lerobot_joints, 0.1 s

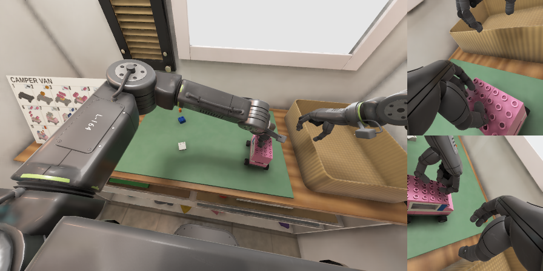R joints 123 80 -121 115 100 -52 -8, 473 -298 183, 1 0 -100, 76 65 0, 44, tips 12 11 105, 20 67 106, 6 67 105, -9 34 55, -18 33 50. L joints 97 4 -104 97 63 -50 77, 455 -173 124, -12 -17 -98, -83 55 1, 12, tips 14 -22 90, 14 -57 92, 6 -36 61, -8 -34 55, -18 -33 50. Torso joints 675. Base. Head 8 51. Camera 128 9 539, 62 9 -78, 15 -99 0
{"right_j1.pos": 122.6, "right_j2.pos": 79.5, "right_j3.pos": -121.0, "right_j4.pos": 115.1, "right_j5.pos": 100.1, "right_j6.pos": -51.5, "right_j7.pos": -8.3, "right_grip.pos": 54, "right_thumb_x.pos": 12.5, "right_thumb_y.pos": 10.8, "right_thumb_z.pos": 104.8, "right_index_x.pos": 19.7, "right_index_y.pos": 67.1, "right_index_z.pos": 105.6, "right_middle_x.pos": 5.7, "right_middle_y.pos": 67.3, "right_middle_z.pos": 105.4, "right_ring_x.pos": -8.6, "right_ring_y.pos": 34.1, "right_ring_z.pos": 55.3, "right_little_x.pos": -17.7, "right_little_y.pos": 32.5, "right_little_z.pos": 49.5, "left_j1.pos": 96.9, "left_j2.pos": 4.4, "left_j3.pos": -104.0, "left_j4.pos": 97.0, "left_j5.pos": 62.7, "left_j6.pos": -50.5, "left_j7.pos": 77.0, "left_grip.pos": 15, "left_thumb_x.pos": 13.9, "left_thumb_y.pos": -21.8, "left_thumb_z.pos": 90.3, "left_index_x.pos": 14.2, "left_index_y.pos": -57.0, "left_index_z.pos": 91.7, "left_middle_x.pos": 5.6, "left_middle_y.pos": -36.4, "left_middle_z.pos": 61.2, "left_ring_x.pos": -8.3, "left_ring_y.pos": -33.7, "left_ring_z.pos": 55.1, "left_little_x.pos": -17.8, "left_little_y.pos": -33.0, "left_little_z.pos": 49.6, "t1.pos": 674.5, "forward.pos": 0.0, "left.pos": 0.0, "turn_left.pos": 0.0, "pan.pos": 8.5, "tilt.pos": 51.3}

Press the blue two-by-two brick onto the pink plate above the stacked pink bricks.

{"right_j1.pos": 122.4, "right_j2.pos": 79.5, "right_j3.pos": -121.1, "right_j4.pos": 115.2, "right_j5.pos": 100.0, "right_j6.pos": -51.4, "right_j7.pos": -8.3, "right_grip.pos": 54, "right_thumb_x.pos": 12.6, "right_thumb_y.pos": 10.6, "right_thumb_z.pos": 104.8, "right_index_x.pos": 19.6, "right_index_y.pos": 66.6, "right_index_z.pos": 105.6, "right_middle_x.pos": 5.7, "right_middle_y.pos": 66.8, "right_middle_z.pos": 105.3, "right_ring_x.pos": -8.7, "right_ring_y.pos": 34.1, "right_ring_z.pos": 54.9, "right_little_x.pos": -17.5, "right_little_y.pos": 32.3, "right_little_z.pos": 49.3, "left_j1.pos": 96.5, "left_j2.pos": 4.5, "left_j3.pos": -103.7, "left_j4.pos": 97.0, "left_j5.pos": 62.4, "left_j6.pos": -50.7, "left_j7.pos": 76.9, "left_grip.pos": 17, "left_thumb_x.pos": 13.8, "left_thumb_y.pos": -20.6, "left_thumb_z.pos": 90.3, "left_index_x.pos": 13.8, "left_index_y.pos": -57.7, "left_index_z.pos": 91.4, "left_middle_x.pos": 5.6, "left_middle_y.pos": -36.3, "left_middle_z.pos": 62.8, "left_ring_x.pos": -8.4, "left_ring_y.pos": -33.7, "left_ring_z.pos": 55.5, "left_little_x.pos": -17.6, "left_little_y.pos": -33.1, "left_little_z.pos": 50.0, "t1.pos": 675.4, "forward.pos": 0.0, "left.pos": 0.0, "turn_left.pos": 0.0, "pan.pos": 8.4, "tilt.pos": 51.3}
